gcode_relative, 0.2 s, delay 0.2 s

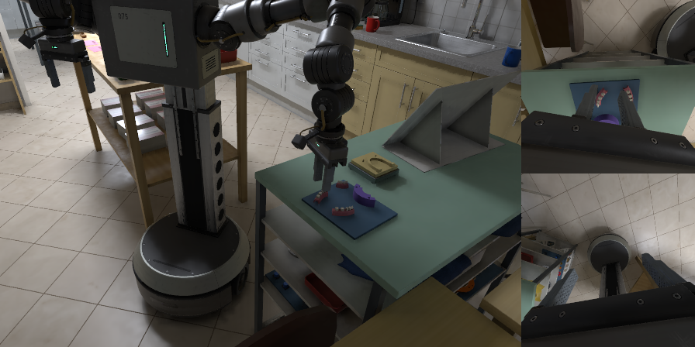R 380 -71 279, 0 0 -100, 0 -100 0, 110. L 367 630 124, 0 -1 -100, -78 -62 1, 36. Camera 1130 733 633, -79 -27 -54, -34 94 2

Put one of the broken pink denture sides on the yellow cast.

T2 G91 G1 X-8.9 Y13.7 Z-15.3 A0.0 B0.1 C-3.7 S35.9
